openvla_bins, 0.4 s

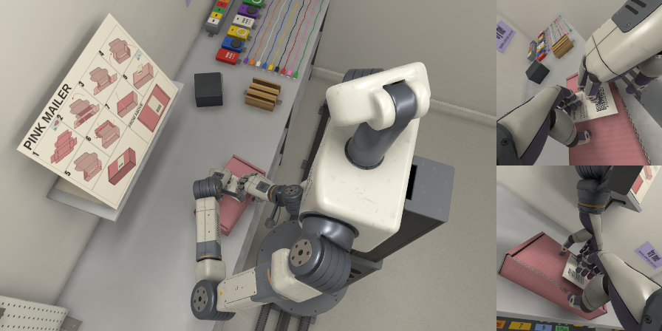R -3 101 1347, -28 24 93, -80 -60 -8, 46, tips 15 16 124, 21 77 125, 4 78 125, -13 78 122, -27 80 109. L -87 84 1364, -4 48 88, -27 84 -47, 51, tips 15 -14 124, 21 -81 125, 4 -79 125, -13 -81 122, -28 -83 109. Base. Camera 2122, 1 -42 -91

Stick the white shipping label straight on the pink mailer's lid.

125 133 134 100 166 107 158 128 124 128 128 132 128 128 132 128 128 132 128 128 132 128 128 128 128 128 128 128 147 128 128 128 128 130 128 128 128 128 128 128 128 128 128 128 128 128 128
